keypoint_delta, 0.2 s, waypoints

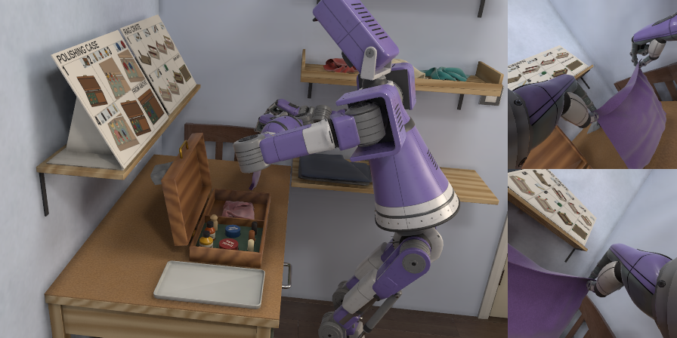R 82 590 1894, -74 62 27, -59 -78 21, 0, tips 15 42 122, 17 54 125, 7 45 63, -10 43 56. L 56 593 1676, -41 82 40, 59 57 -57, 0, tips 16 -41 123, 17 -55 124, 6 -45 62, -10 -43 56. Base. Camera 826, 2 39 92, 100 -5 0

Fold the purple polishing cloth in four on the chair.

R492504502507509498506510498t502513495i503484493m500500500r500500500 L493508501503502498503503498t502485494i503516493m500500500r500500500 B500500500
